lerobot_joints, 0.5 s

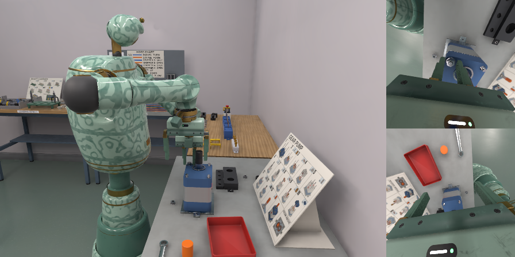R joints 117 77 -114 124 -119 104 -77, 352 -354 294, 1 0 -100, -100 0 -1, 110. L joints 54 -6 -72 89 101 -136 -136, 340 -97 163, 0 0 -100, 100 0 0, 28. Torso joints 466. Base. Camera 428 -1158 621, -7 96 -28, 100 7 0
{"right_j1.pos": 116.9, "right_j2.pos": 76.9, "right_j3.pos": -114.3, "right_j4.pos": 123.8, "right_j5.pos": -118.8, "right_j6.pos": 104.5, "right_j7.pos": -77.3, "right_grip.pos": 100, "left_j1.pos": 54.1, "left_j2.pos": -6.4, "left_j3.pos": -72.0, "left_j4.pos": 88.8, "left_j5.pos": 100.8, "left_j6.pos": -136.4, "left_j7.pos": -136.1, "left_grip.pos": 25, "t1.pos": 466.4, "forward.pos": 0.0, "left.pos": 0.0, "turn_left.pos": 0.0}

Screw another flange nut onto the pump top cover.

{"right_j1.pos": 116.9, "right_j2.pos": 76.8, "right_j3.pos": -114.3, "right_j4.pos": 123.7, "right_j5.pos": -118.8, "right_j6.pos": 104.5, "right_j7.pos": -77.3, "right_grip.pos": 100, "left_j1.pos": 56.4, "left_j2.pos": -6.2, "left_j3.pos": -72.4, "left_j4.pos": 89.9, "left_j5.pos": 104.2, "left_j6.pos": -137.4, "left_j7.pos": -134.2, "left_grip.pos": 23, "t1.pos": 466.4, "forward.pos": 0.0, "left.pos": 0.0, "turn_left.pos": 0.0}
